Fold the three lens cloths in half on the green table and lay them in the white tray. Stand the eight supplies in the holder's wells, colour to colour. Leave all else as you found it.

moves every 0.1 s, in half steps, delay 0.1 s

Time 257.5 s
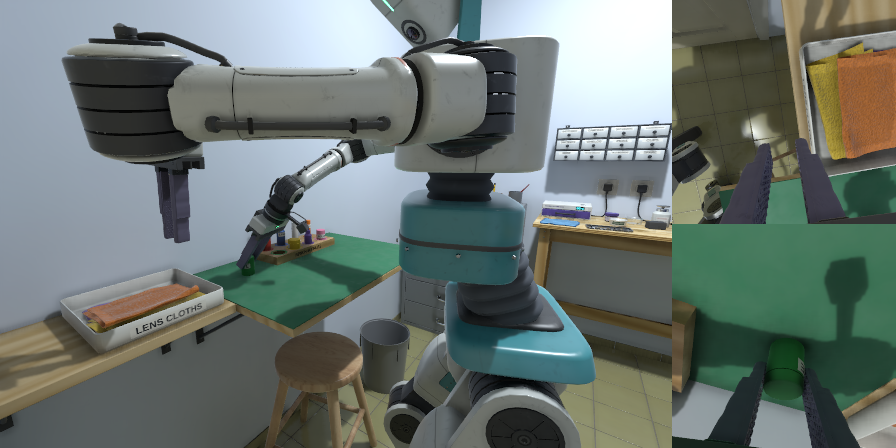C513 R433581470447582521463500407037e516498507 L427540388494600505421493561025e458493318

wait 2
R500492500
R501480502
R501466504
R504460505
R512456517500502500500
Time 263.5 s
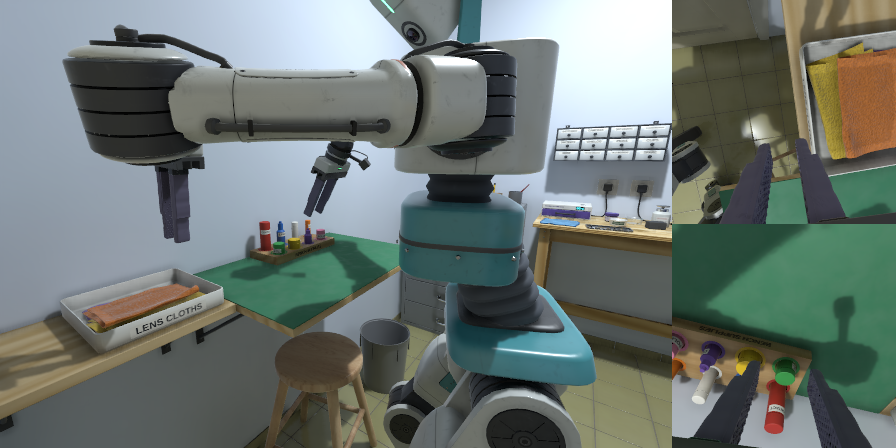C513 R482546487462590522450500413050e557481529 L427540388494600505421493561025e458494318

hold
hold
hold
hold
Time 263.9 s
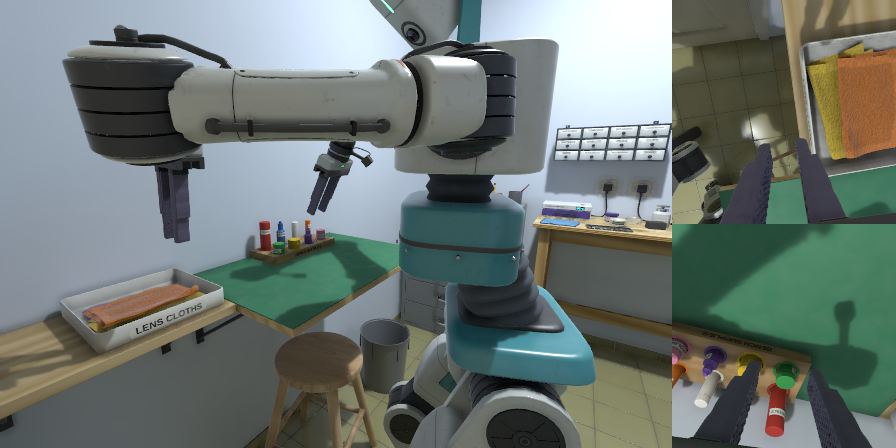C513 R484546486463591521450500413050e558480529 L427540388494600505421493561025e458494318

hold
hold
hold
hold
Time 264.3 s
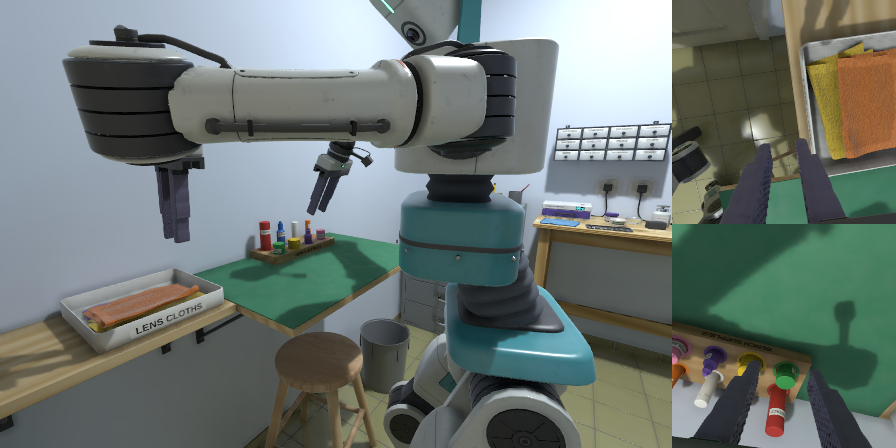C513 R484546486463591521450500413050e558480529 L427540388494600505421493561025e458494318

hold
hold
hold
hold
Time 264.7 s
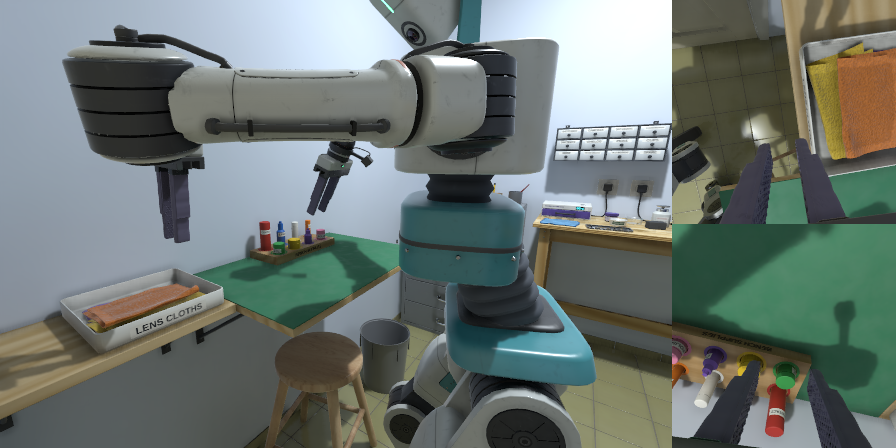C513 R484546486463591521450500413050e558480529 L427540388494600505421493561025e458494318

done
